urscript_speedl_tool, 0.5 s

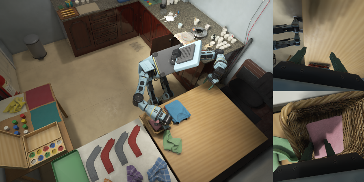R 274 1551 669, -10 98 19, -48 -21 85, 36. L 767 1453 1071, -30 94 -15, 45 0 -89, 79. Base. Camera 2361, 2 83 56, 100 -3 0

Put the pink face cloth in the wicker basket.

speedl(in_tool([-0.004, 0.014, -0.085, 0.11, 0.00, 0.03]), a=5) # right
rq_move(162) # right
speedl(in_tool([0.000, 0.000, 0.000, 0.00, 0.00, 0.00]), a=5) # left
rq_move(71) # left
set_base([0.000, 0.000, 0.000])
